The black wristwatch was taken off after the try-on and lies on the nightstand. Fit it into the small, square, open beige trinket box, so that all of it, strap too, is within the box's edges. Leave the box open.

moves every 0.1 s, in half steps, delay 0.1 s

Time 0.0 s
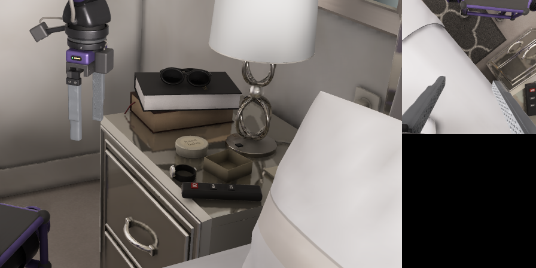C524 R460619511500600499527501596080e392514549

hold
R508500514
R516502534498502496500
R529506557497504495500
R539508575498504492500
R546514584498504492500
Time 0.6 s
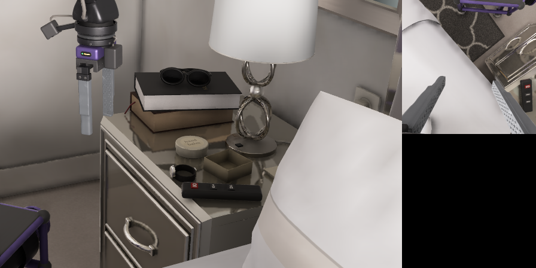C524 R466620523504600498529501596080e393513554

R545518587498506492491
R545524587498506492500
R544528585497506490479
R545532582497504490500
R544536581498504492486
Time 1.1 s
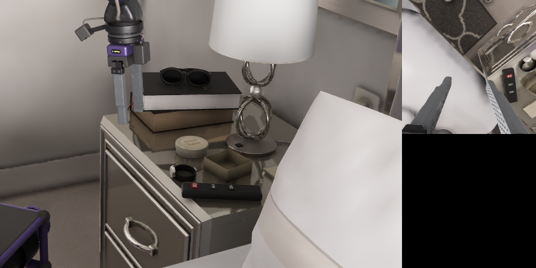C524 R479627546512599495534501594059e399516564

R543538579498506492500
R540542578498506492487
R539548576497504490500
R540552574497504490491
R538556570497506490500
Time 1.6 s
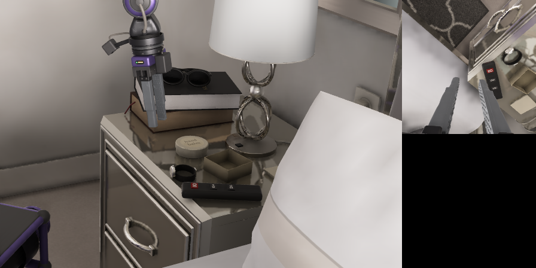C524 R491640568519598491538501592024e409524576

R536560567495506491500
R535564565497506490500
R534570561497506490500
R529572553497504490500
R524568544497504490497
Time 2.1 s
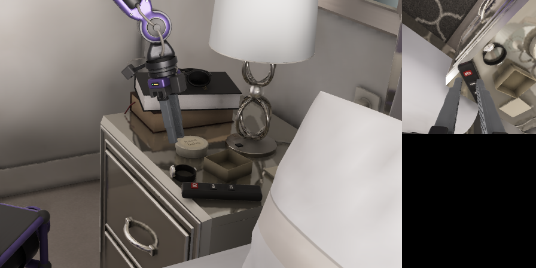C524 R501658585526596487543501590024e419538591

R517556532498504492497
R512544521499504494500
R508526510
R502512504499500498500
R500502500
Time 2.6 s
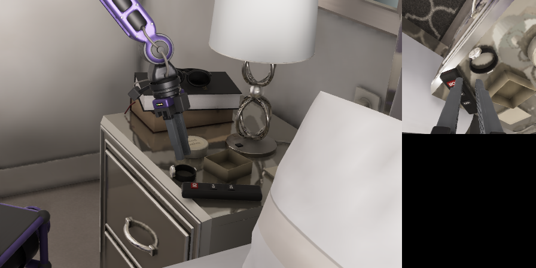C524 R504669590530594484545500589021e422547598

hold
hold
R496500518500502500500
R491502537500506500500
R487510551500508500500
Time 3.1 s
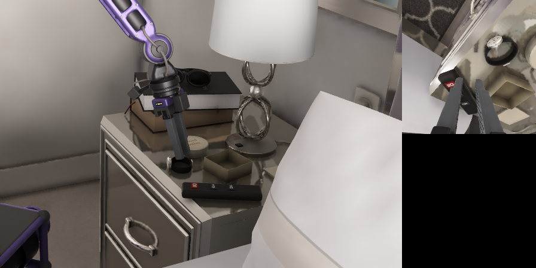C524 R502669595530594484548500588021e421547601

R487522548500508500500
R491538534500506500500
R494550515500504500500
R498548505
R501538502
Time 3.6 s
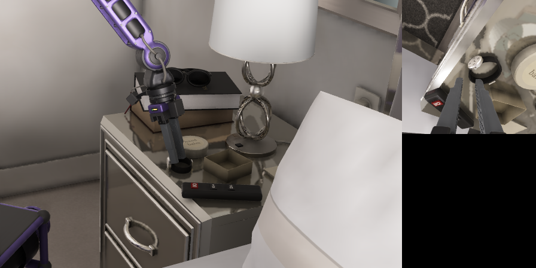C524 R501679602529594482551500586021e421555609

R500526500
R500516500
hold
hold
R502498499500500500479
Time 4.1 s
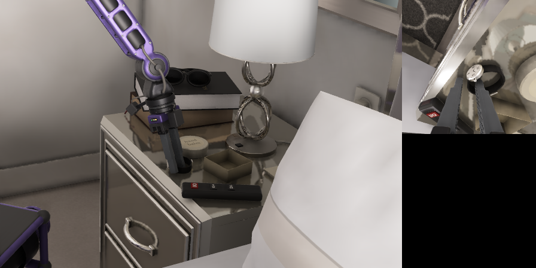C524 R501683602529594483551500586021e422558609

hold
hold
hold
hold
hold
R500480500500496500500
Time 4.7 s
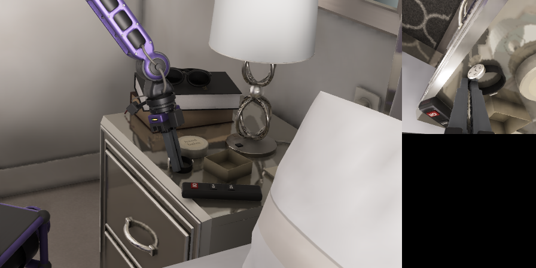C524 R501683602529594483551500586003e422558609

R503458501500492500500
R514440501500488500500
R531436499500482500500
R564452499500480500500
R593478499500480500500
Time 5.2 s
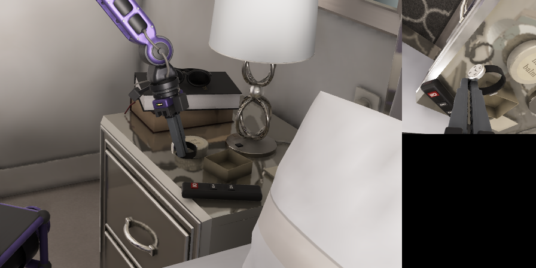C524 R509669601532594486539500592003e422551602

R599496498500478500500
R589502497502480499500
R572506499502482499500
R553508501501486497500
R528504501
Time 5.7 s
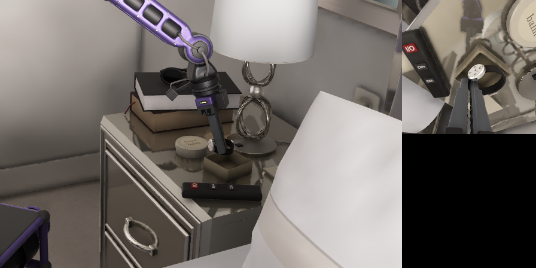C524 R531669601533594492523500597003e432569592

R509500500500498500500
hold
hold
hold
hold
R498516501
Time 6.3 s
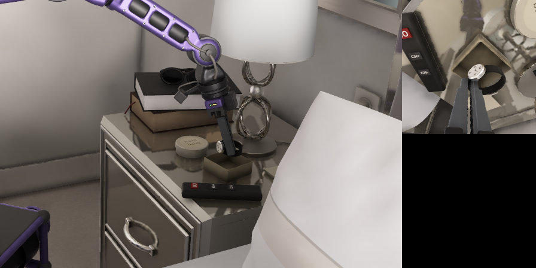C524 R532669600533594492522500598003e432571592

R497532504
R499540503
R500538500
R500536500
R500528500
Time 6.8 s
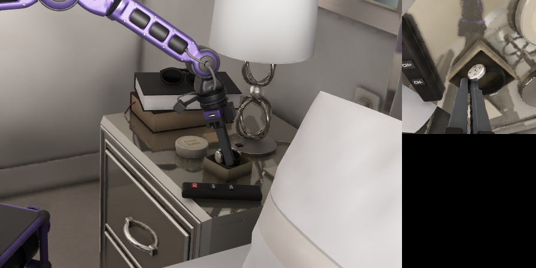C524 R531678601533594492522500598003e433578592

R500518500
R500510500
R500504500
hold
hold
R500502500500500500510
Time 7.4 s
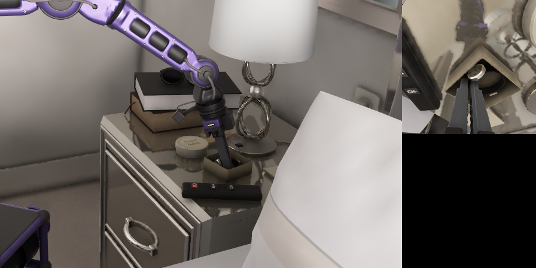C524 R531682601533594492522500598003e434580592

R500502500500500500509
hold
hold
R500490500
R500474500
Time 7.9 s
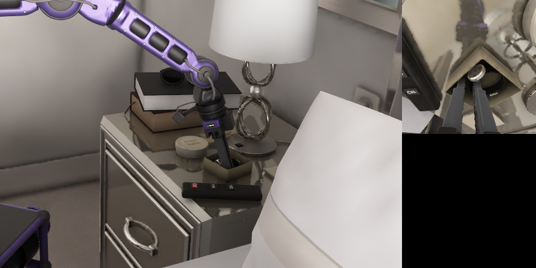C524 R531681601533594492522500598012e434580592

R497454499
R496438497
R488428491
R475428479
R461436467500500500540
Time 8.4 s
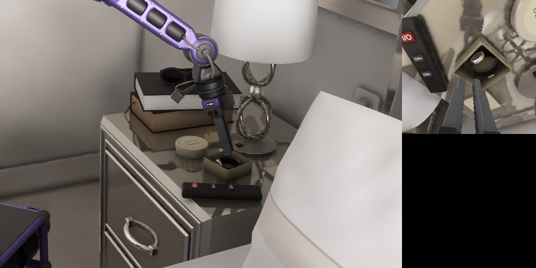C524 R527663598534594493522500598012e430563591

R447454456500500500540
R446472455500500500540
R454484461500500500530
R469492476
R487496489
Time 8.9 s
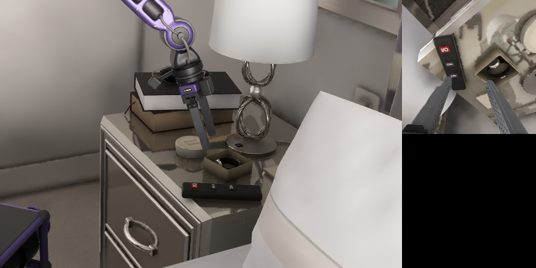C524 R516657589534594493522499598059e424545587

R498500496
hold
hold
hold
hold
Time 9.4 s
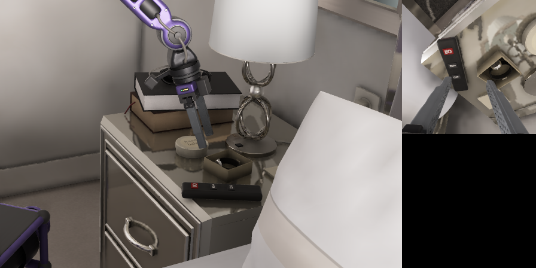C524 R516657588534594493522500598059e424544587

hold
hold
hold
hold
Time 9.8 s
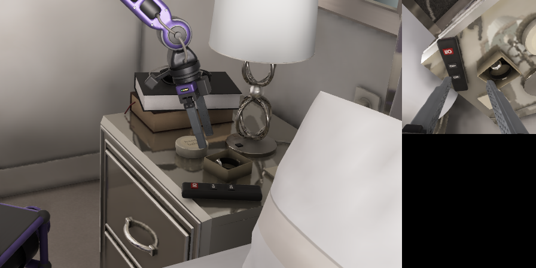C524 R516657588534594493522500598059e424544587

hold
hold
hold
hold
hold
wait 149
done
